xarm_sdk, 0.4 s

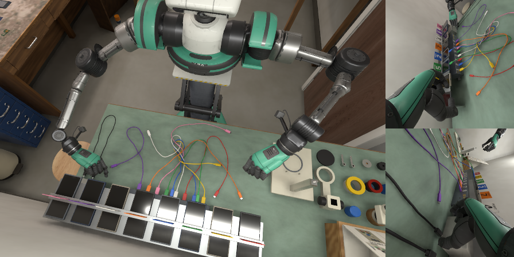R 579 -372 30, 57 11 -81, -4 99 11, 49, tips 15 3 125, 15 91 125, 7 44 74, -10 40 66, -22 39 59. L 483 281 230, 33 15 -93, -42 91 0, 14, tips 17 -26 106, 17 -68 108, 6 -44 75, -10 -40 66, -21 -39 60. Base. Camera 672 90 909, -41 -9 -91, -20 98 0
right.set_servo_cartesian([579.3, -371.9, 30.2, 172.5, 34.8, 178.3])
right.set_gripper_position(432)
right.move_thumb(14.9, 3.4, 124.6)
right.move_index(14.7, 90.6, 125.5)
right.move_middle(6.6, 43.9, 73.7)
right.move_ring(-9.6, 40.4, 65.9)
right.move_little(-21.7, 39.4, 59.0)
left.set_servo_cartesian([482.8, 280.9, 230.2, -179.9, 21.5, -154.9])
left.set_gripper_position(128)
left.move_thumb(17.3, -26.4, 106.5)
left.move_index(17.4, -67.9, 107.7)
left.move_middle(6.3, -43.6, 74.5)
left.move_ring(-9.7, -40.0, 66.3)
left.move_little(-21.3, -38.7, 59.6)
base.move(0.0, 0.0, 0.0)

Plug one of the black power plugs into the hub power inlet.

right.set_servo_cartesian([578.8, -372.4, 18.2, 172.8, 34.8, 178.6])
right.set_gripper_position(431)
right.move_thumb(14.6, 3.1, 124.7)
right.move_index(14.5, 90.3, 124.9)
right.move_middle(6.6, 43.9, 73.5)
right.move_ring(-9.7, 40.4, 65.9)
right.move_little(-21.4, 39.6, 58.3)
left.set_servo_cartesian([482.7, 280.9, 230.2, -179.9, 21.5, -154.9])
left.set_gripper_position(133)
left.move_thumb(16.7, -25.8, 106.0)
left.move_index(17.5, -68.0, 107.4)
left.move_middle(6.4, -43.7, 73.8)
left.move_ring(-9.9, -40.2, 65.6)
left.move_little(-21.6, -39.5, 58.9)
base.move(0.1, 0.1, 0.0)
